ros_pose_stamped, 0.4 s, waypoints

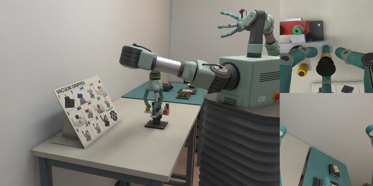R 424 -217 561, 82 57 -7, 58 -81 12, 142, tips 0 -82 147, 71 41 147, -71 41 147. L 386 294 132, 0 0 -100, -92 39 0, 37, tips 0 26 146, 23 -13 147, -23 -13 146. Base. Camera -740 1062 538, 83 -50 -24, -51 -86 1
right_pose: {position: {x: 0.4235, y: -0.2174, z: 0.5612}, orientation: {x: -0.683, y: -0.263, z: -0.661, w: 0.165}}
right_gripper: {position: 0.1421}
right_thumb: {thumb_x: 0.0000, thumb_y: -0.0818, thumb_z: 0.1467}
right_index: {index_x: 0.0707, index_y: 0.0408, index_z: 0.1467}
right_middle: {middle_x: -0.0707, middle_y: 0.0408, middle_z: 0.1467}
left_pose: {position: {x: 0.3857, y: 0.2945, z: 0.1322}, orientation: {x: -0.554, y: 0.833, z: 0.002, w: 0.001}}
left_gripper: {position: 0.0366}
left_thumb: {thumb_x: 0.0000, thumb_y: 0.0264, thumb_z: 0.1461}
left_index: {index_x: 0.0230, index_y: -0.0132, index_z: 0.1468}
left_middle: {middle_x: -0.0227, middle_y: -0.0126, middle_z: 0.1461}
base: {forward: 0.0000, left: 0.0000, turn_left: 0.000}

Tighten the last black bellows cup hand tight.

right_pose: {position: {x: 0.4236, y: -0.2173, z: 0.5611}, orientation: {x: -0.683, y: -0.263, z: -0.661, w: 0.165}}
left_pose: {position: {x: 0.3869, y: 0.2947, z: 0.1404}, orientation: {x: -0.860, y: 0.510, z: 0.003, w: -0.001}}
left_gripper: {position: 0.0369}
left_thumb: {thumb_x: 0.0000, thumb_y: 0.0262, thumb_z: 0.1461}
left_index: {index_x: 0.0230, index_y: -0.0130, index_z: 0.1469}
left_middle: {middle_x: -0.0227, middle_y: -0.0136, middle_z: 0.1471}
